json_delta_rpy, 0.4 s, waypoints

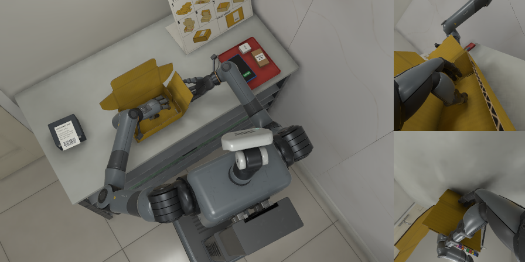R 562 -63 101, 10 96 25, -4 25 -97, 96, tips 17 -11 123, 29 103 124, 6 105 125, -18 105 121. L 529 63 30, 10 -42 -90, -18 89 -43, 46, tips 17 -21 123, 27 -83 125, 6 -84 125, -16 -84 121. Base. Camera -85 245 1572, 28 -18 -94, -44 -90 4

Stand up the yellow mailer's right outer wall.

{"right": {"position": {"x": 1.0, "y": 1.5, "z": -0.3}, "rotation": {"roll": 0.1, "pitch": 0.1, "yaw": -0.1}, "thumb": {"thumb_x": -0.1, "thumb_y": 0.1, "thumb_z": 0.2}, "index": {"index_x": 0.3, "index_y": -0.2, "index_z": 0.1}, "middle": {"middle_x": 0.0, "middle_y": -0.5, "middle_z": 0.1}, "ring": {"ring_x": 0.3, "ring_y": -1.7, "ring_z": 0.4}}, "left": {"position": {"x": -1.6, "y": 8.0, "z": -8.7}, "rotation": {"roll": 1.4, "pitch": 0.6, "yaw": 0.0}, "grip": 0.49, "thumb": {"thumb_x": -1.0, "thumb_y": 5.2, "thumb_z": 1.1}, "index": {"index_x": 0.0, "index_y": 5.1, "index_z": -0.1}, "middle": {"middle_x": 0.0, "middle_y": 5.1, "middle_z": -0.2}, "ring": {"ring_x": 0.0, "ring_y": 5.6, "ring_z": 0.0}}}
